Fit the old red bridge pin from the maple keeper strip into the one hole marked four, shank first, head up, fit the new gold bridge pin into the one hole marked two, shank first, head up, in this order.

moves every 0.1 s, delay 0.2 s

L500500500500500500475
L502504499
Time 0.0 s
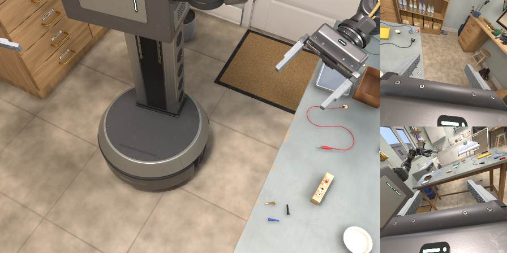C556 R397649388597510477475520405110e316680453 L556638365429541443434490574110e606637465

L506510497500499499460
L512520493500498498460
L518530490501497497469
L523540487501496497500
L527546484501496496500
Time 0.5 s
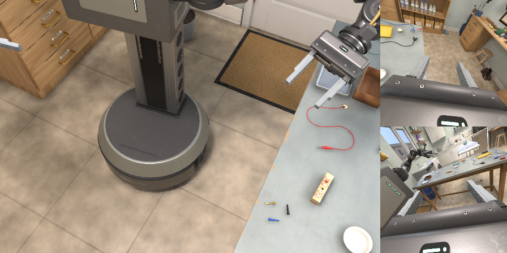C556 R397649388597510477475520405110e316680453 L560645362431543441432491573053e606637465

L530549483501495496500
L530549483501495496500e501507492
L529549484501495496500
L529549484501495496500
L530549484501495495500
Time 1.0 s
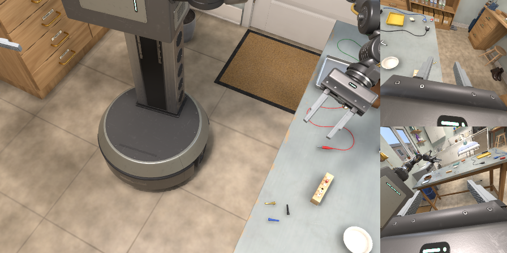C556 R397649388597510477475520405110e316680453 L574668354438547437427494568050e607639463

L529549483500495495500
L527547484500495496500
L525543486500495497500e500511485
L521534488500496497500e501510485
L515524491500497497500
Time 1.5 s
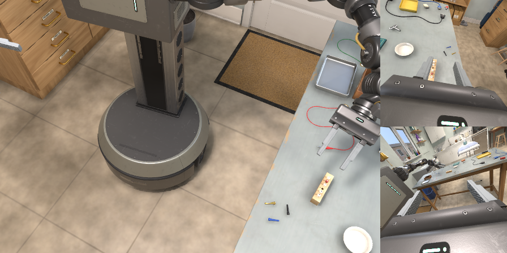C556 R397649388597510477475520405110e316680453 L588691346446552433422498562050e607642455

L509513495
hold
hold
hold
hold
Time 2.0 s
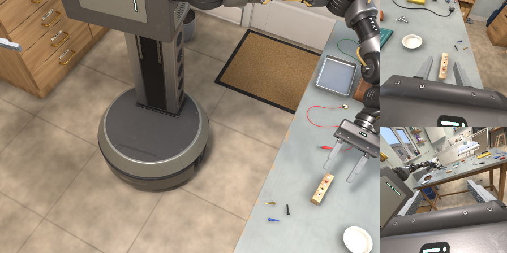C556 R397649388597510477475520405110e316680453 L592698344449553432420500560050e607644452

L497505499499500501464
L493509498498499502500
L491514497497499502500
L492515497497500502500
L495515498
L497513499499500501500
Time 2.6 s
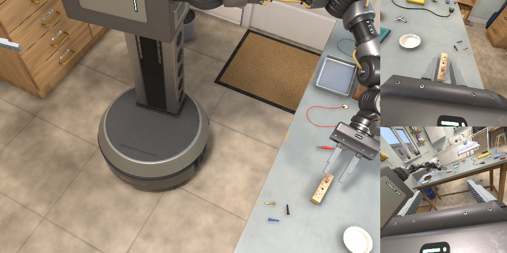C556 R397649388597510477475520405110e316680453 L590702343449550430419500559016e607647452

L499509500
L500506501
L500505501
L500504500
hold
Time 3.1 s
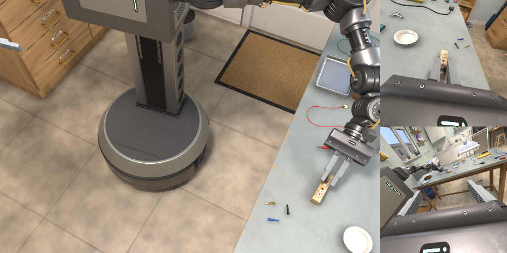C556 R397649388597510477475520405110e316680453 L589707343448548430420500559014e607648451

L500502500
hold
hold
L500502501501500500486
hold
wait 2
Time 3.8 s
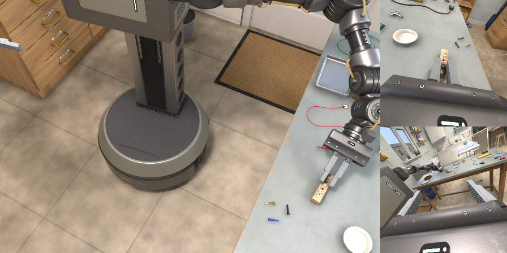C556 R397649388597510477475520405110e316680453 L588707343448548430420500560012e607649451

L500502500501500499500
L500502500506500496500
L500502499511500492500
L499503499515500489500
L499503499517500488500e499483479
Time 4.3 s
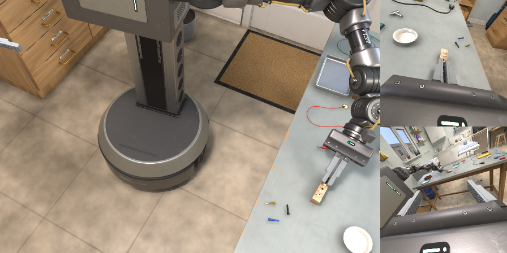C556 R397649388597510477475520405110e316680453 L588708343449553432420500560005e607646449

L500503499518500488500
L500502500516500488500
L500497500511500492500
L500492500
L500486500
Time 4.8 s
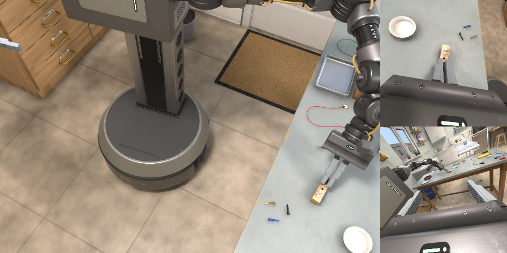C556 R397649388597510477475520405110e316680453 L588708342462577449420500560005e606639439

L500484500
L498484497
L496487494
L492492490
L490498487
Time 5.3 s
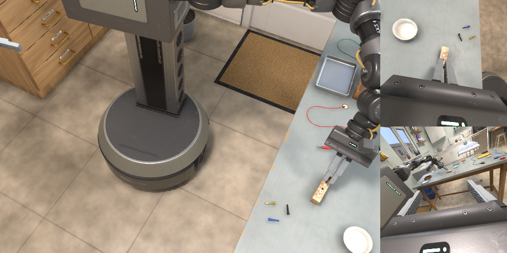C556 R397649388597510477475520405110e316680453 L588702342463579450420500559005e606638438

L492504490
L496508494
L499506498
hold
hold
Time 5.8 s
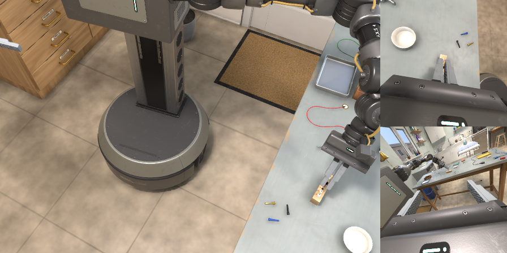C556 R397649388597510477475520405110e316680453 L585702338463579451420500560005e605638434

hold
L500500500500500500509
L500500500500501500500
L500501500
L500503500499501500500
L500505500
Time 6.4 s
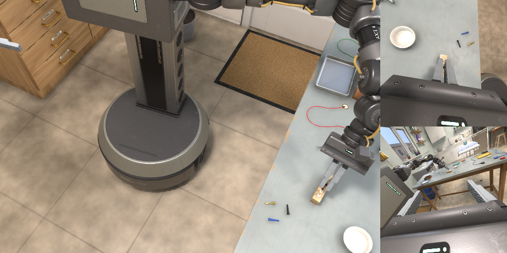C556 R398649388597510477475520405110e316680453 L585703338463579451420500560006e605638434

L500506500500500500509
L500506500
L500506500
L500506500
L500506501
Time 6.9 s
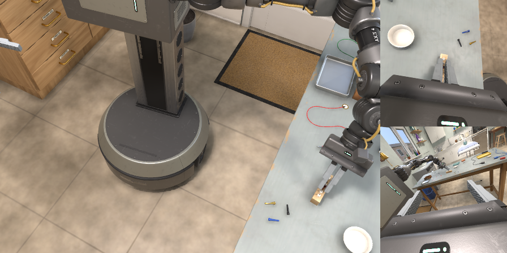C556 R397649388597510477475520405110e316680453 L585705337463578451420500560006e605638434

L500505500499500501500
L500503500497500502500e501505505
L500501500494500505500
L500499500490500508500
L500498501486500510500
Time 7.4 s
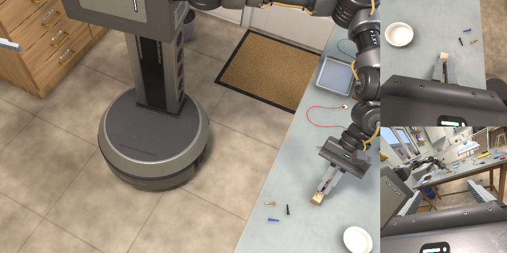C556 R397649388597510477475520405110e316680453 L585707337459574447420500560006e605640435

L500497501483500512500
L500497501483500513500
L501498501483500513500
L501498501484500512500e500523513
L501498501487500509500
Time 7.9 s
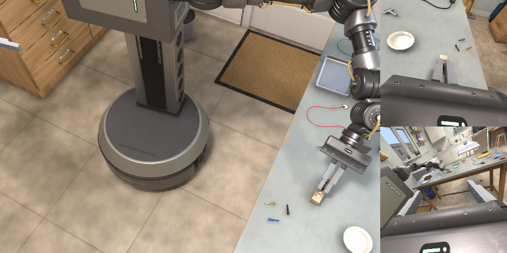C556 R397649388597510477475520405110e316680453 L585707337448551432420500560006e607644444

L500499501490500507500
L500502501
L499504500
L500504500
L500504500
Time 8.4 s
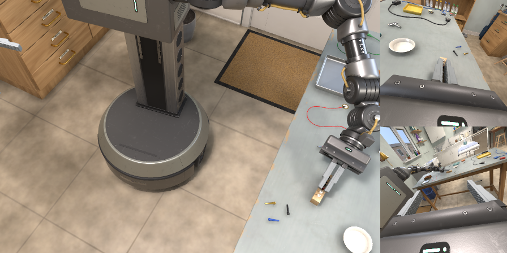C556 R397649388597510477475520405110e316680453 L585707338443536426420500561006e606651447

L500506500
L500507500
L500501500500500500500
hold
hold
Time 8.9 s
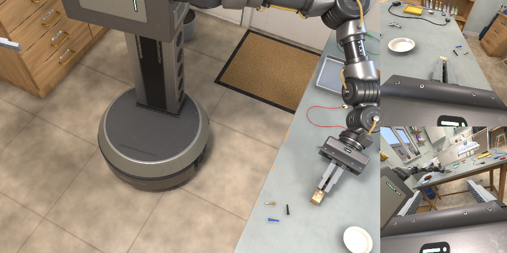C556 R397649389597510477475520405110e316680453 L585707338443534425420501561006e606652447

hold
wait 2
L500499500501500499500
L500498500
L500497500501500500500
L500497500
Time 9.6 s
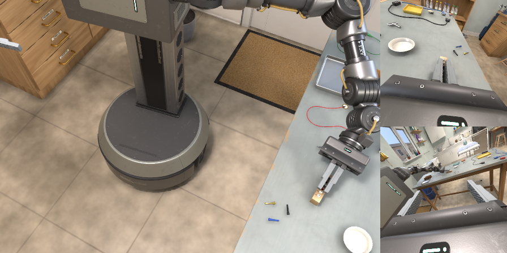C556 R397649388597510477475520405110e316680453 L585707338444536425420501561006e606651447

L500497500
hold
hold
L500500501
hold
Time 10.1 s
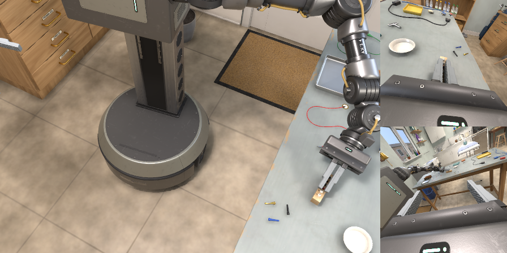C556 R397649388597510477475520405110e316680453 L585706338443536426420500561006e606651447

hold
hold
L500502500
L500504500500500500510
L500504500500500500507
hold
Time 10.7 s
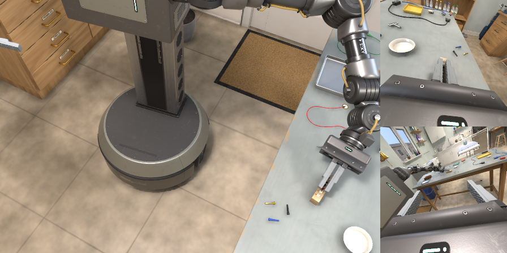C556 R397649388597510477475520405110e316680453 L585707338443536426420500561006e606651447

hold
L500500500
L500496500
L500492500
L500490500
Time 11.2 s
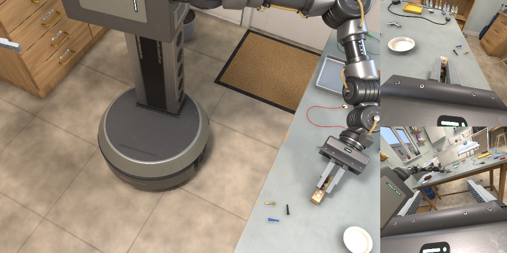C556 R397649388597510477475520405110e316680453 L585707338443536426420500561013e606651447

L499490500
hold
L500497500
hold
hold
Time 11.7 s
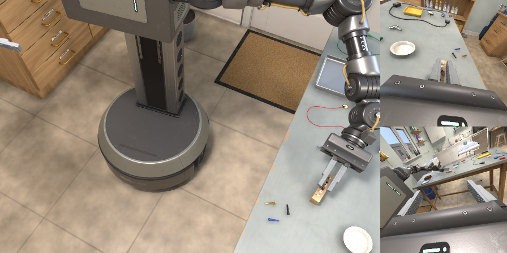C556 R397649388597510477475520405110e316680453 L585704338443536426420500561013e606650448

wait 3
R500499500
R500498500
R500497500e500497500 Le500499500
R500496500e500496501
R500496500e500495501
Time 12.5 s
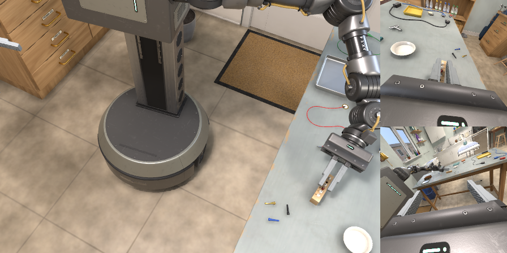C556 R398648388597510477475520405110e316680453 L585703338443536426420500561013e606649448

R500496501e500496501 L500501500
R500495500e500495500
R500494500e500495500
R500494500e500494500 Le500496499
R500493500e500494500 Le500496499
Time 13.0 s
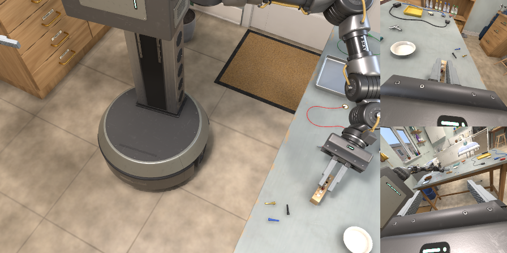C556 R398646388597510477475520405110e316677453 L585704338443536426420500561013e606648447

R499493500e500493500 Le499495498
R499492500e500492500 Le499495498
R500492500e500492501 Le499495498
R500491500e500491500 Le499495498
R500491501e500491500 Le499494497
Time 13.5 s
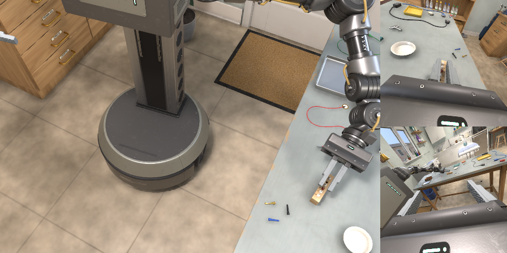C556 R397642388597510477475520405110e316674453 L585704338443536426420500561013e606646446

R500491501e500491500 Le499494497
R500491500e500490500 Le499494497
R500490500e500490500 Le499495497
R500489500e500489500 Le499494497
R500489500e500489500 Le498498499
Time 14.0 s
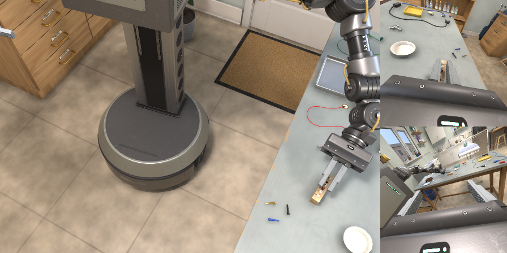C556 R397638388597510477475520405110e316669453 L585704338443536426420500561013e605643444

R500489500e500489500 L501500501e497508505
R500489500e500489500 Le495516509
R500489501e500490500 Le493518508
R500489500e500489500 L499500500e493516505
R499489500e500489500 Le492514503
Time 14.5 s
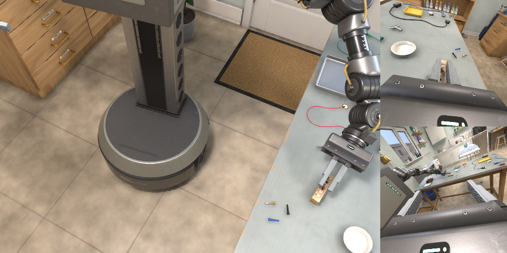C556 R398632388597510477475520405110e316664453 L585704338443535426420500560013e603647446

R499489500e500489500 Le492511501
R500489500e500489500 Le493509499
R500490500e500489500 Le493507498
R500489500e500489500 Le493506498
R500489500e500490500 Le493505497
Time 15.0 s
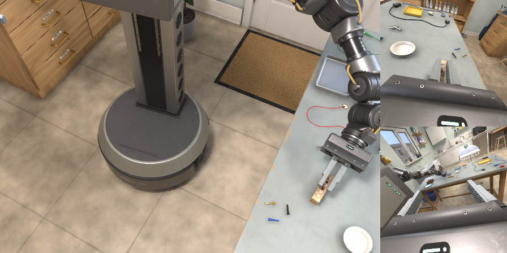C556 R397627388597510477475520405110e316658453 L585704338443536426420500561013e600653446

R500490501e500490500 Le493504497
R500490501e500490500 Le493503496
R500490500e500490500 Le493502496
R500491500e500491500 Le494502496
R500491500e500491500 Le494501496
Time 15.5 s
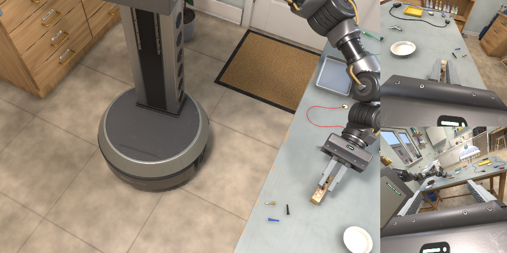C556 R398622388597510477475520405110e316653453 L585704338443536426420500561013e596655444

R500491500e500492500 Le495500496
R500491500e500492500 L499499500e495499496
R500493500e500493500 Le495500496
R499493500e500493500 Le495500496
R499494500e500494500 Le496499496
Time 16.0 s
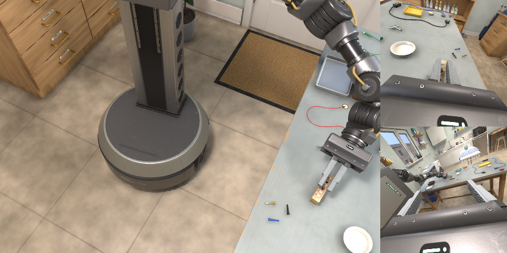C556 R398618388597510477475520405110e316649453 L585704338443536426420500560013e594655443

R500494500e500494500
R500495500e500495501
R500495501e500495500 Le496500496
R500495501e500496500
R500496500e500497500
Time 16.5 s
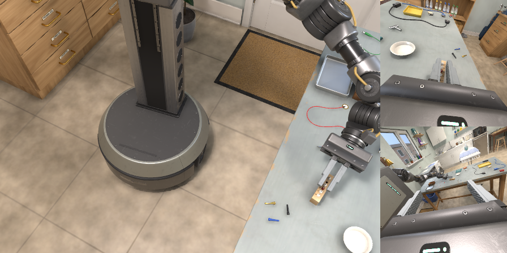C556 R397615388597510477475520405110e316647453 L585704338443536426420500561013e592655441

R500497500
R500498500
hold
R500499500
hold
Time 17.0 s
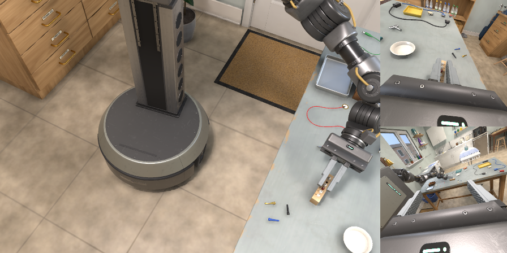C556 R398614388597510477475520405110e316646453 L585704338443536426420500561013e592655440

hold
L498494499502500498506
L495488499505500496516
L491478498509501493500e506489504
L487472497513502490500
L484469495514503488500
L483471496515505488500
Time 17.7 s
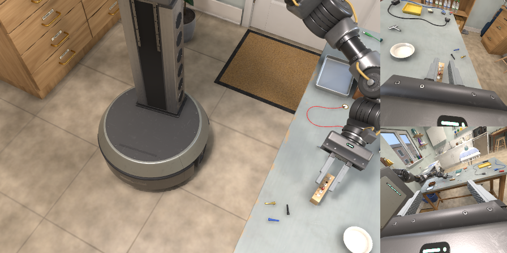C556 R398614388597510477475520405110e316645453 L583698337446545429421500561029e594651441

L482474496514507489500
L481477495512509489500e513454472
L480484496510510491500e510454473
L484490497508511493500e509445474
L483496497506513495500e505439473
